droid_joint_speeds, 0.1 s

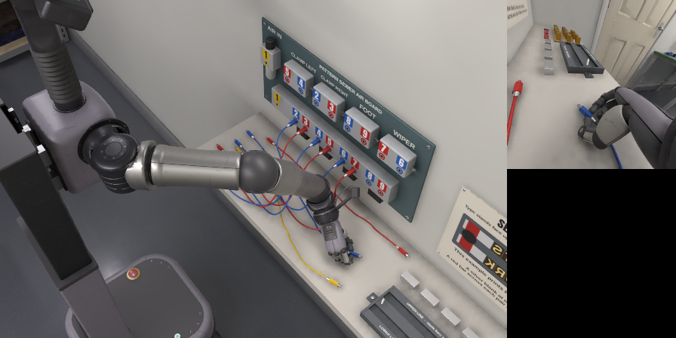R joints 97 46 27 76 71 68 8, 471 -478 -2, 38 -37 -85, -69 -72 0, 3, tips 15 27 89, 15 49 91, 5 36 60, -8 34 53. Torso joints 776. Base. Camera -143 -952 1269, 36 52 -77, 80 -60 -4

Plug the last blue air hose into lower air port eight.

[0.35, 0.18, -0.10, 0.37, -0.10, 0.16, 0.02, 1.00, 0.010, 0.019, -0.006, 0.000, 0.000, 0.000, 0.000, 0.000, 0.000, 0.000, 0.000, 0.000, 0.000, 0.000, 0.000, 0.00]
